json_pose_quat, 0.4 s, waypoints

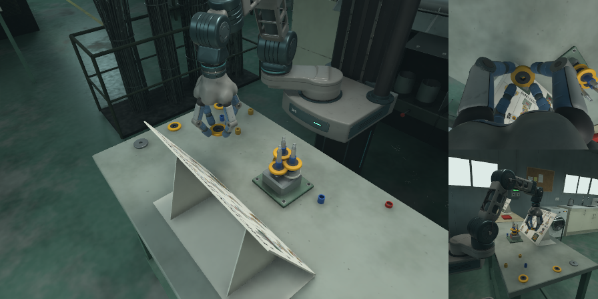R 536 31 1014, 1 0 -100, 0 100 0, 48, tips 0 -34 157, 33 0 157, 0 33 157, -34 0 157. Base. Camera 894 598 1503, -41 -64 -65, -80 59 -6
{"arm": {"position": [0.536, 0.031, 1.014], "rotation": [0.005, 0.002, 1.000, -0.002], "gripper": 0.048, "thumb": [0.000, -0.034, 0.157], "index": [0.033, 0.000, 0.157], "middle": [0.000, 0.033, 0.157], "ring": [-0.034, 0.000, 0.157]}, "base": [0.000, 0.000, 0.000]}

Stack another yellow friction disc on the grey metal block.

{"arm": {"position": [0.472, 0.166, 1.050], "rotation": [0.001, -0.002, 1.000, 0.001], "gripper": 0.033, "thumb": [0.000, -0.031, 0.156], "index": [0.029, 0.000, 0.156], "middle": [0.000, 0.028, 0.156], "ring": [-0.030, 0.000, 0.156]}}
